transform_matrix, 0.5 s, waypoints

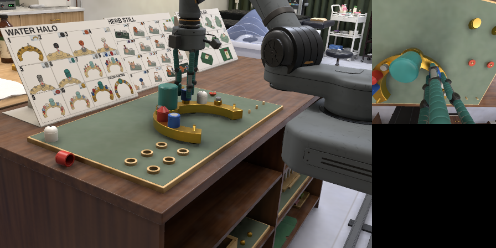R 589 -152 84, 0 0 -100, 78 -62 -1, 31. Base. Camera -78 850 426, 52 -78 -35, -82 -56 4
matrix: 0.621 0.784 -0.005 0.589 0.784 -0.621 0.005 -0.152 0.001 -0.007 -1.000 0.084; gripper: 0.031
base: 0.000 0.000 0.000

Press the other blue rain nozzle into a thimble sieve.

matrix: 0.621 0.784 -0.002 0.589 0.784 -0.621 0.005 -0.152 0.002 -0.005 -1.000 0.077; gripper: 0.026
